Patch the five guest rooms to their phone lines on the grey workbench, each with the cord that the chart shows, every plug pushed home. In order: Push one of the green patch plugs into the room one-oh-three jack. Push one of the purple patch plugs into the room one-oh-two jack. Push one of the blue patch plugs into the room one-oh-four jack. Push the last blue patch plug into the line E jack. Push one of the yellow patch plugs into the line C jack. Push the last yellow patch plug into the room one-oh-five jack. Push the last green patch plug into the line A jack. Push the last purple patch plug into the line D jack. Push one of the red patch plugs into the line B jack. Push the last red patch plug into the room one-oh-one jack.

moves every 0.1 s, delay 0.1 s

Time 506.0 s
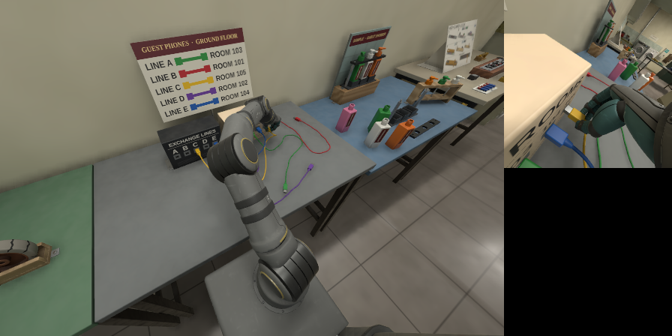C549 R520630418486595526587500549008t513526604i517549605m504546605e489572315

Rt501514496
Rt501515495i500490496m500495497
Rt502517494m500494497
Rt502518494i500489495
Rt503522492i500486494m500492497
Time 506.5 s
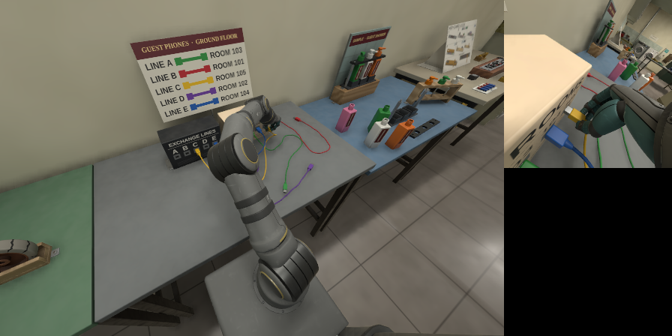C549 R520630418486595526587500549008t512526604i517549605m504546605e489572315

R497500502t505533483i499478489m501488494
R495499503t506539477i499474485m501486492
R493499505t506540477m500485492
R490498507i498474485
R490499507t506539477m500485492
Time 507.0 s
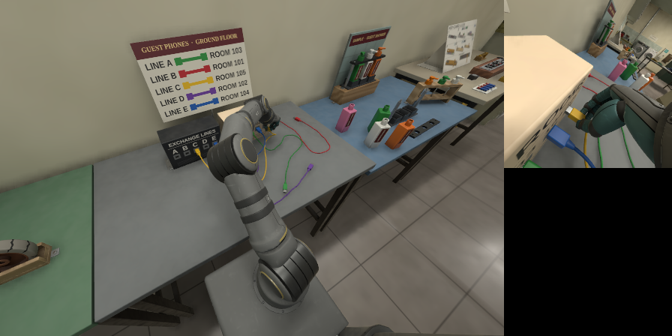C549 R520630419486596526587500549007t512527604i517548605m504545605e489573316

R489499508
R489500509
R489500510
R489500510501499501500
hold
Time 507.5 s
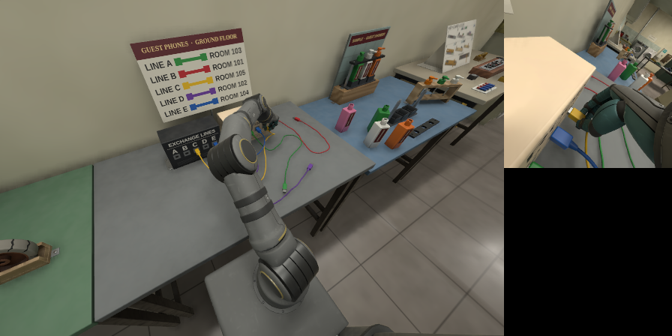C549 R518630420487596525588499548007t513527604i517548605m504545605e488574318

hold
hold
hold
R495500503t503522491i499486494m500492496
R499500501t500499500i500499500m500499500
R500501501i500501500m500501500
